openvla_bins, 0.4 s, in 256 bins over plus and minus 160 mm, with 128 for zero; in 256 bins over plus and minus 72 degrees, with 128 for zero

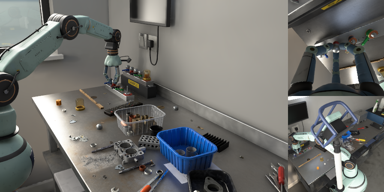R -172 -88 1521, 0 94 34, -35 32 -88, 18, tips 0 -17 146, 14 9 147, -15 8 146. Base. Camera 488, 1 -94 -34

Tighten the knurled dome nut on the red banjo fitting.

128 128 129 128 66 105 48 128 117 131 139 136 133 115 135 133 128 128 128
